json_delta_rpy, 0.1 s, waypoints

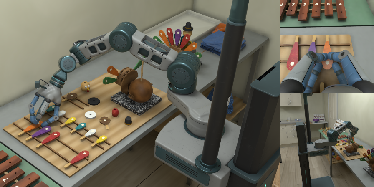R 638 342 42, -1 67 -74, 70 -52 -48, 22, tips 0 -8 158, 12 0 158, 0 33 157, -32 0 157. Base. Camera -515 1151 1114, 51 -66 -56, -76 -64 6

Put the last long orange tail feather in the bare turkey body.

{"arm": {"position": {"x": 0.0, "y": 0.0, "z": 20.0}, "grip": 0.05, "thumb": {"thumb_x": 0.0, "thumb_y": 3.2, "thumb_z": -1.8}, "index": {"index_x": -5.3, "index_y": 0.0, "index_z": -2.6}, "middle": {"middle_x": 0.0, "middle_y": -3.2, "middle_z": -0.9}, "ring": {"ring_x": 3.8, "ring_y": 0.0, "ring_z": -1.0}}}
